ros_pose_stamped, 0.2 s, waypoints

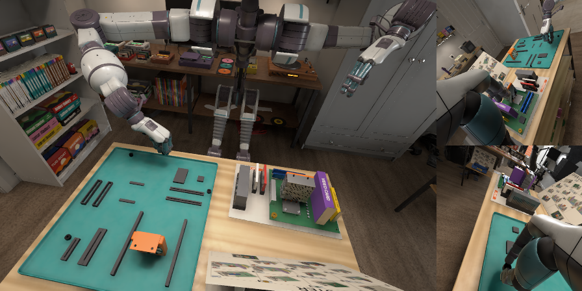R 517 -271 80, -8 4 -100, 29 96 2, 2, tips 21 41 153, 24 73 155, 9 55 82. L 331 429 385, 0 0 -100, -77 64 0, 119, tips 21 12 152, 34 -127 155, 9 -129 155. Base. Camera 1107 16 694, -74 -7 -67, -15 99 7
right_pose: {position: {x: 0.5174, y: -0.2708, z: 0.0796}, orientation: {x: -0.146, y: -0.988, z: -0.014, w: 0.041}}
right_gripper: {position: 0.0022}
right_thumb: {thumb_x: 0.0212, thumb_y: 0.0414, thumb_z: 0.1534}
right_index: {index_x: 0.0240, index_y: 0.0731, index_z: 0.1550}
right_middle: {middle_x: 0.0087, middle_y: 0.0548, middle_z: 0.0821}
left_pose: {position: {x: 0.3308, y: 0.4286, z: 0.3850}, orientation: {x: -0.423, y: 0.906, z: -0.002, w: 0.000}}
left_gripper: {position: 0.1190}
left_thumb: {thumb_x: 0.0210, thumb_y: 0.0121, thumb_z: 0.1524}
left_index: {index_x: 0.0338, index_y: -0.1267, index_z: 0.1547}
left_middle: {middle_x: 0.0086, middle_y: -0.1285, middle_z: 0.1546}
base: {forward: 0.0000, left: 0.0000, turn_left: 0.000}

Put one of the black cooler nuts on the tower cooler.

right_pose: {position: {x: 0.5216, y: -0.2582, z: 0.1296}, orientation: {x: -0.146, y: -0.988, z: -0.014, w: 0.042}}
right_gripper: {position: 0.0000}
right_thumb: {thumb_x: 0.0216, thumb_y: 0.0477, thumb_z: 0.1515}
right_index: {index_x: 0.0249, index_y: 0.0670, index_z: 0.1533}
right_middle: {middle_x: 0.0086, middle_y: 0.0548, middle_z: 0.0819}
left_pose: {position: {x: 0.3307, y: 0.4290, z: 0.3850}, orientation: {x: -0.422, y: 0.906, z: -0.003, w: 0.000}}
left_thumb: {thumb_x: 0.0220, thumb_y: 0.0125, thumb_z: 0.1528}
left_index: {index_x: 0.0339, index_y: -0.1283, index_z: 0.1548}
left_middle: {middle_x: 0.0086, middle_y: -0.1291, middle_z: 0.1546}
base: {forward: 0.0001, left: 0.0000, turn_left: 0.000}
